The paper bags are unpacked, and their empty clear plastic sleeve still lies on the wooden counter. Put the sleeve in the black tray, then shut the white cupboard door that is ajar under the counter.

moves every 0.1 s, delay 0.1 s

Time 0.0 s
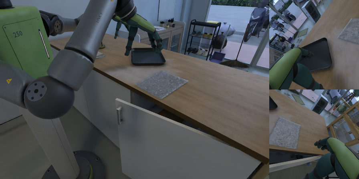C534 R506547387499600499594501535096t515488623i521606624m504606625r487607622l472604602e454548315 L481563508501600500407501464096t515512623i521394624m504394625r487393622l472396602e395553543

hold
Le502504499
Le504510497
Le507514496
Le508517495
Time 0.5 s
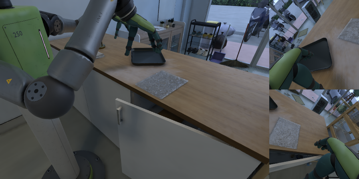C534 R506547387499600499594501535096t515488623i521606624m504606625r487607622l472604602e454548315 L481563508501600500407501464096t515512623i521394624m504394625r487393622l472396602e395555542

Le509518494
Le511519492
L500500500e512520491
R499503500 L502501498500501500500t500497501i500503501m500503500r500503500l500502501e511516492
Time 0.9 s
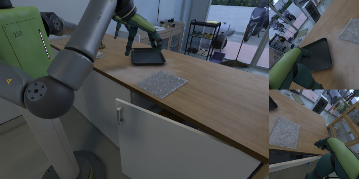C534 R506547387499600499594501535096t515488623i521606624m504606625r487607622l472604602e454548315 L481563508501600500407500464096t515512623i521394624m504394625r487393622l472396602e399563540

R494512498502498497500 L509505491500504500500t500492501i500508501m500509500r500509500l500506503e507500499
R489524495504496494500 L519509482500508500500t500488501i500511501m500512500r500512500l500508504
R485536492506495491500 L528514472500513500500t500488500i500512500m500512500r500512500
R482545492508494489500 L534518466500516500500t500489500i500511500m500512500r500512500l501505502e521486499
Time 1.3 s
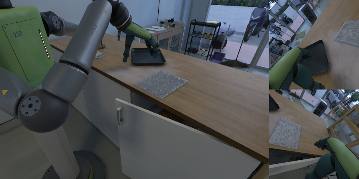C534 R503555386506600503592493539096t515488623i521606624m504606625r487607622l472604602e451554311 L487566502500600500404500472082t515502625i521405626m504404625r487404622l472403606e403563539

R479548492508494489500 L536519464500516499500t500494500i500503500m500502500r500506500l501507503e531504490
R478549492508493489500 L538519463499516499500t501478499i500511500m500507500r500504500l500507503
R479549492508493489500 L538520462499516499500t500498500i500499500m500501500
R480549492508493489500 L537519462500515499500t500487499i500507500m500506500
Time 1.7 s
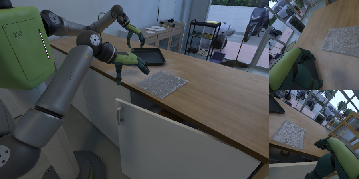C534 R495575383522596517585473546096t515488623i521606624m504606625r487607622l472604602e434574297 L503574487500600500400500496055t516485624i521416626m504413625r488413622l472410609e416564535

R480550492508493488500 L537519462500515499500t499508500i500498500m500501500
R482550494508494489500 L537519464500514499500
R484552496508494489500 L538519463500513499500m500499500
R487551497507493489500 L537520464500512499500m500499500
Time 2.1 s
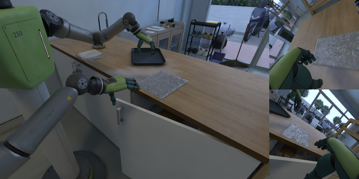C534 R487597381535589530574454549096t515488623i521606624m504606625r487607622l472604602e409588286 L519583471501600500402501518060t515490624i521415626m504415625r488413622l472412610e432573522

R490553499507494490500 L535524465500510499500
R492553501507494490500 L534528467500509499500
R494552504507494490500 L531533470500507499500
R497552505507495491500 L527537474499505499500
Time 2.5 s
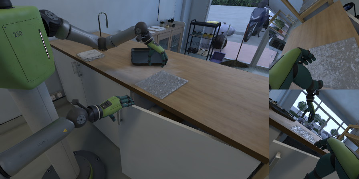C534 R483619381545579542561438550096t515488623i521606624m504606625r487607622l472604602e391595285 L534594456501600500406501533062t515491624i521415626m504415625r488413622l472412610e444578508

R501552508506495492500 L520537481499503500500
R503550509505495492500 L514532487
R504543509505496493500 L510525492
R504535508504497495500 L506517494500500499500
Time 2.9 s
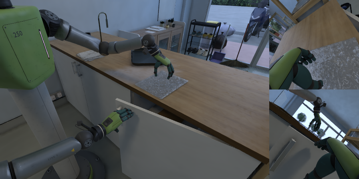C534 R483641384550569552549427548096t515488623i521606624m504606625r487607622l472604602e389601291 L543609448501600499407501537062t515492624i521415626m504415625r488413622l472412610e448582498

R504524506502498497500 L502508498
R503516504501499498500
R501508502
hold
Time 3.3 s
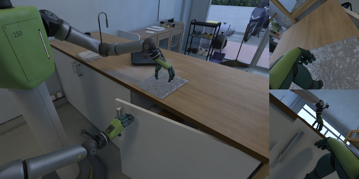C534 R485651387552564556544423547096t515488623i521606624m504606625r487607622l472604602e392605297 L543612447501600500407501537062t515492624i521415626m504415625r488413622l472412610e448583496

L500500500
hold
L500501500
L500503500
L500505500
L500505500
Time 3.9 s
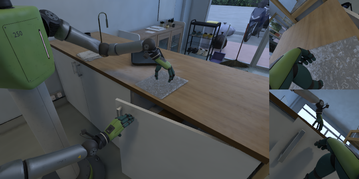C534 R485651387552564556544424547096t515488623i521606624m504606625r487607622l472604602e392606298 L543612447501600500407501537062t515492624i521415626m504415625r488413622l472412610e448584496

L500505500
L500506500
L500506500
L500506500
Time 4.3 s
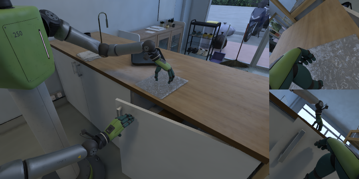C534 R485651387552564556544424547096t515488623i521606624m504606625r487607622l472604602e392606298 L543615447501600499407502537062t515492624i521415626m504415625r488413622l472412610e447584495

L500506500
L500506500
L500500500
Lt501500500
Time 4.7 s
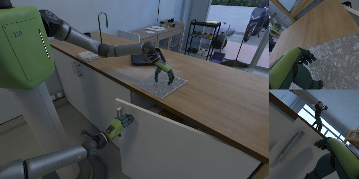C534 R485651387552564556544424547096t515488623i521606624m504606625r487607622l472604602e392606298 L544617447501600499407502537062t514492624i521415626m504415625r488413622l472412610e447585495

hold
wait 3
L500503500
L500505500t500497500i500501500m500503500r500503500
Lt500495500i500503500m500505500r500505500l500502500
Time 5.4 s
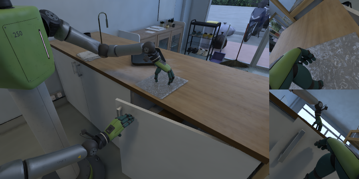C534 R485651387552564556544424547096t515488623i521606624m504606625r487607622l472604602e392606298 L544617447502600499407502537063t515492624i521415626m504415625r488413622l472412610e447585495

Lt500494500m500505500r500505500
Li500504500m500505500r500505500l500503499
Lt500495500i500504500m500505500r500505500l500503499
Lt500495500i500504500m500505500r500505500l500504500
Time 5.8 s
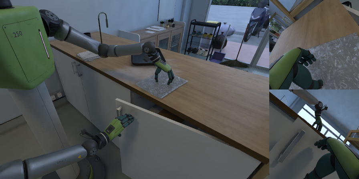C534 R485651387552564556544424547096t515488623i521606624m504606625r487607622l472604602e392606298 L544617447501600500407501537056t515490624i521418626m504419625r488419622l472415610e447585495

Lt500495500i500505500m500505500r500505500l500506500
Lt500495500i500505500m500505500r500505500l500506500
Lt501495500i500506500m500505500r500505500l500505500
Lt501495500i500506500m500505500r500505500l500505500
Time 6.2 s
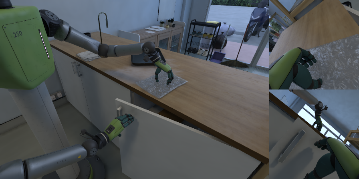C534 R485651387552564556544424547096t515488623i521606624m504606625r487607622l472604602e392606298 L544617447502600499407502537048t514487624i521423626m504425625r488426622l472422609e447585495

Lt501495500i500506500m500505500r500505500l500505500
Lt500495500i500507500m500505500r500505500l500505500
Lt500495500i500507500m500505500r500505500l500505500
Lt500495500i500507500m500505500r500505500l500505500
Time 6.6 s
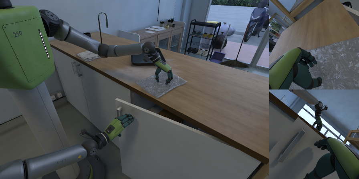C534 R485651387552564556544424547096t515488623i521606624m504606625r487607622l472604602e392606298 L544617447502600499407502537038t515484624i521430626m504432625r488432622l472428609e447585495

Lt500495500i500507500m500505500r500505500l500505500
Lt500494500i500507500m500505500r500505500l501505500
Lt500494500i500507500m500505500r500505500l501505500
Lt501494500i500507500m500505500r500505500l500505500
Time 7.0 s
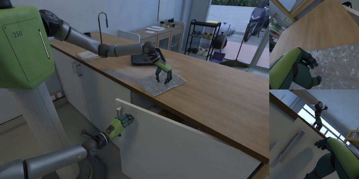C534 R485651387552564556544424547096t515488623i521606624m504606625r487607622l472604602e392606298 L544616447502600499407502537026t514479624i521439626m504438625r488438622l472434609e447585495

Lt501494500i500507500m500505500r500506500l500505500
Lt500493500i500507499m500505500r500506500l500505500
L499506501t500493500i500508499m500505500r500506500l500505500
Lt500492500m500506500r500506500l500505500
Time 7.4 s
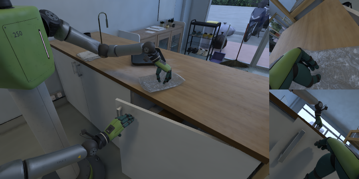C534 R485651387552564556544424547096t515488623i521606624m504606625r487607622l472604602e392606298 L544616447502600499407502537014t515474625i521447626m504444626r488445622l472441609e447585495

Lt500492500m500506500r500506499l500505500
L500506500t500492499m500506499l500505500
Lt500491499l500505500
Lt500491499r500501500
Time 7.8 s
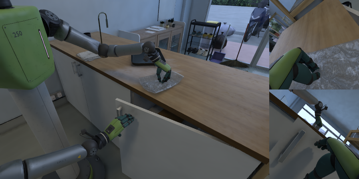C534 R485651387552564556544424547096t515488623i521606624m504606625r487607622l472604602e392606298 L544616447501600499407501537001t515468625i521454624m504451626r487452621l472447609e447585495

Lt500493499m500502500
Lt501490497i500504499m500503499
Lt502484495i499508497m500505498
Lt502478493i499510496m501506497
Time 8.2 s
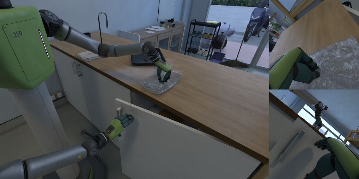C534 R485651387552564556544424547096t515488623i521606624m504606625r487607622l472604602e392606298 L544616447501600499407502537000t515466625i521452625m504452626r487453621l472450609e447585495

Lt502479493
hold
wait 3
L499495501500498500500
L499482503500496500500
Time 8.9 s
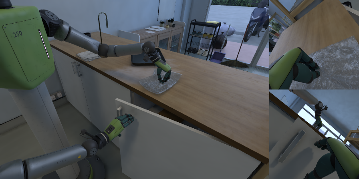C534 R485651387552564556544424547096t515488623i521606624m504606625r487607622l472604602e392606298 L544616447502600500407502537000t515466625i522453625m505452626r487453621l472451609e447585495

L500463506500494500500
L499452508500493500500
L498447511500492500500
L497449515500491501500
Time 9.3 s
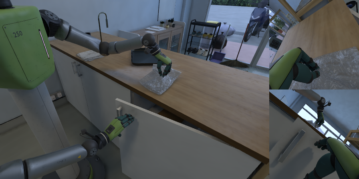C534 R485651387552564556544424547096t515488623i521606624m504606625r487607622l472604602e392606298 L543603449501600500404502529000t515465625i522453625m505452626r487453621l472451609e449581497

L497453524500490501500
L495460533500489500500
L493473541500489500500
L492482547500489500500
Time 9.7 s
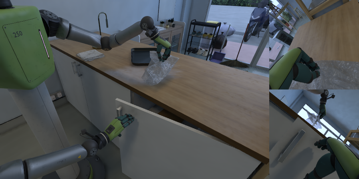C534 R485651387552564556544424547096t515488623i521606624m504606625r487607622l472604602e392606298 L542583459501600499401501515000t515465625i522453625m505452626r487453621l472451609e451573501

L492492551500490501500
L492497552500491501500
L491500553501490501500
L491501553501490501500
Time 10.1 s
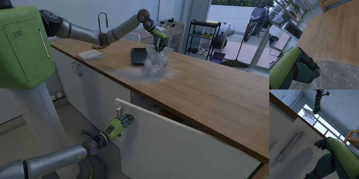C534 R485651387552564556544424547096t515488623i521606624m504606625r487607622l472604602e392606298 L538578480501600499400501499000t516465625i522453625m505452626r487453621l472451609e445571511

L491500552500491500500e480492523
L491500552500491500500
L491500553500490500500
L492500553500490500500
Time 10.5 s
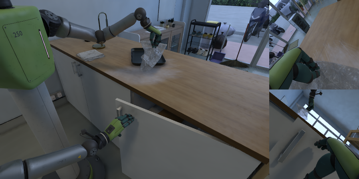C534 R485651387552564556544424547096t515488623i521606624m504606625r487607622l472604602e392606298 L534578503500600500401500485000t516465625i522453625m505452626r487453621l472451609e437568521

L492500552500490500500
L492500552501491500500
L491500552501491501500
L491500552500490500500
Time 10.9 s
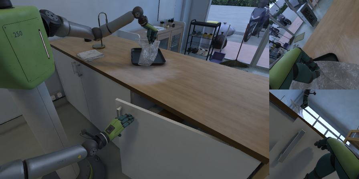C534 R485651387552564556544424547096t515488623i521606624m504606625r487607622l472604602e392606298 L530578526500600500404500471000t516465625i522453625m505452626r487453621l472451609e430565527

L492503552500490500500
L492507551501491500500
L494512539501494500500
L496515525500497500500
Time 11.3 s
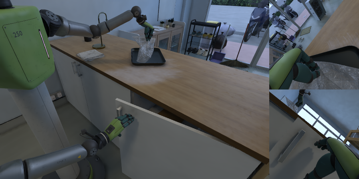C534 R485651387552564556544424547096t515488623i521606624m504606625r487607622l472604602e392606298 L526580549500600500409500458000t516465625i522453625m505452626r487453621l472451609e425562531

L498511513
hold
hold
hold
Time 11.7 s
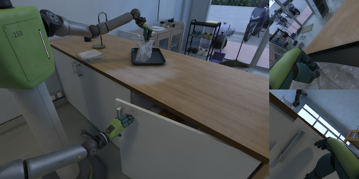C534 R485651387552564556544424547096t515488623i521606624m504606625r487607622l472604602e392606298 L525584556500600500410499456000t516465625i522453625m505452626r487453621l472451609e424562532

hold
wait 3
L500511501
L500522502
L501531503
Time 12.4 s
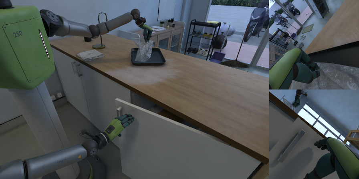C534 R485651387552564556544424547096t515488623i521606624m504606625r487607622l472604602e392606298 L525585556500600500410500456000t516465625i522453625m505452626r487453621l472451609e424562532

L501534504
L501536504
L500535505
L500531504
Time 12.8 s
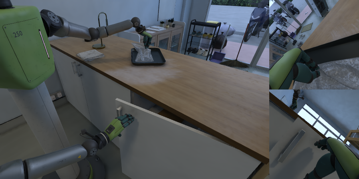C534 R485651387552564556544424547096t515488623i521606624m504606625r487607622l472604602e392606298 L526600557499600500410499456000t516465625i522453625m505452626r487453621l472451609e422567531

L501526503
L501519502
L500512501
L500506501
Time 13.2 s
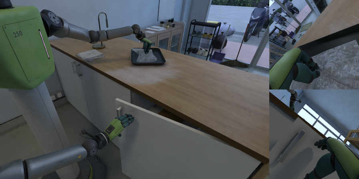C534 R485651387552564556544424547096t515488623i521606624m504606625r487607622l472604602e392606298 L526611559499600500410499456000t516465625i522453625m505452626r487453621l472451609e422571529

hold
hold
hold
hold
